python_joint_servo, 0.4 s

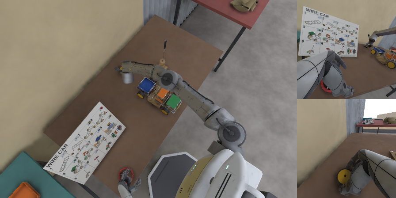R joints 73 33 -103 31 -122 48 -38, 865 -396 21, 58 5 -81, 6 -100 -2, 35, tips 12 13 134, 17 81 136, 7 47 73, -11 44 65. L joints -10 65 -25 137 -139 27 -109, 344 142 93, 0 -77 -64, -100 0 0, 39, tips 12 -13 134, 16 -89 135, 7 -47 80, -11 -43 72. Torso joints 690. Base. Camera 298 92 1204, 21 -31 -93, -81 -59 1
right.servo_j([1.280, 0.582, -1.804, 0.544, -2.125, 0.832, -0.669])
right.gripper.move(0.035)
right.move_thumb(0.012, 0.013, 0.134)
right.move_index(0.017, 0.081, 0.136)
right.move_middle(0.007, 0.047, 0.073)
right.move_ring(-0.011, 0.044, 0.065)
left.servo_j([-0.176, 1.141, -0.444, 2.384, -2.420, 0.466, -1.909])
left.gripper.move(0.039)
left.move_thumb(0.012, -0.013, 0.134)
left.move_index(0.016, -0.089, 0.135)
left.move_middle(0.007, -0.047, 0.080)
left.move_ring(-0.011, -0.043, 0.072)
torso.move(0.690)
base.move(0.000, 0.000, 0.000)

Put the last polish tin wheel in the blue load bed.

right.servo_j([1.296, 0.603, -1.811, 0.587, -2.129, 0.848, -0.652])
right.gripper.move(0.020)
right.move_thumb(0.013, 0.033, 0.132)
right.move_index(0.018, 0.062, 0.132)
right.move_middle(0.007, 0.047, 0.069)
right.move_ring(-0.011, 0.045, 0.061)
left.gripper.move(0.040)
left.move_thumb(0.013, -0.013, 0.134)
left.move_index(0.017, -0.089, 0.135)
left.move_ring(-0.011, -0.044, 0.071)
